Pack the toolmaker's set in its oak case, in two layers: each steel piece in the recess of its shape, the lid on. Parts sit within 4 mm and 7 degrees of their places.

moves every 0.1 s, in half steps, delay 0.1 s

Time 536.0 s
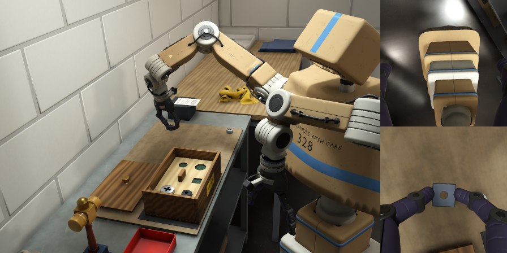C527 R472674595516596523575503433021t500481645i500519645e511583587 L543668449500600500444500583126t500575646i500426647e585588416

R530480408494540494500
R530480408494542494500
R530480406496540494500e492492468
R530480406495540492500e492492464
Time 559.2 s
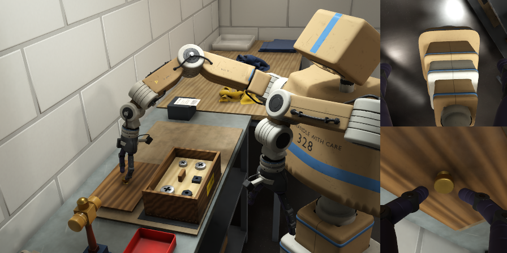C527 R431690536477597489545500411036t500473646i500526646e495599568 L543668449500600500444500583126t500575646i500426647e585588416

R504514500t500512500i500489500
R504504500
Rt500503499i500496499
Rt500514494i500478491
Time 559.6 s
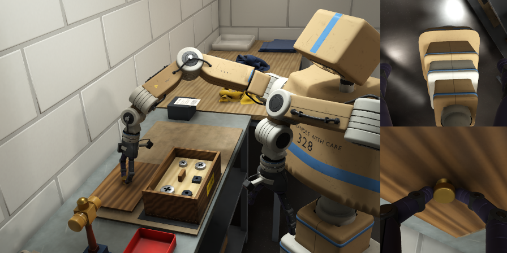C527 R432692536477597489545500411024t500481647i500521647e495601568 L543668449500600500444500583126t500575646i500426647e585588416

Rt500526486i500461478
Rt500532481i500454469
Ri500456470
Rt500533481i500454469
R504492500t500532482i500454470
R504474500
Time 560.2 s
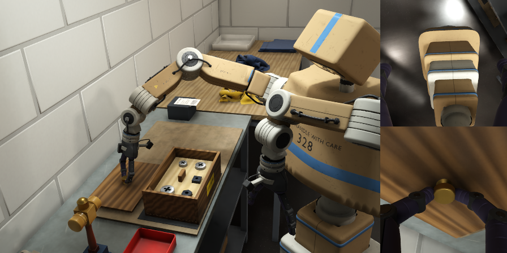C527 R432693536477597489545500411020t500482645i500519646e495601568 L543668449500600500444500583126t500575646i500426647e585588416

R504452500
R504418500
R508394499
R524384492
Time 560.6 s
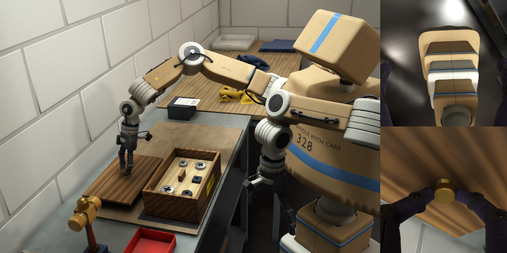C527 R432679536477597488545500411020t500482645i500519646e498593568 L543668449500600500444500583126t500575646i500426647e585588416

R545398485
R573422479
R596444472
R610466469
